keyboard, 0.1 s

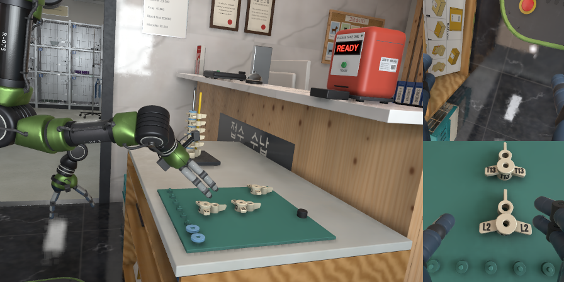R 3 299 852, 67 71 24, 41 -8 -91, 88, tips 0 -53 145, 12 52 146, -12 52 147. L -482 570 1210, 22 97 11, -87 24 -42, 126, tips 0 75 145, 12 -74 147, -12 -74 147. Base. Camera 1118, 2 21 98, 100 -9 0

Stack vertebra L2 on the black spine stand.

R> d1 f1 s3
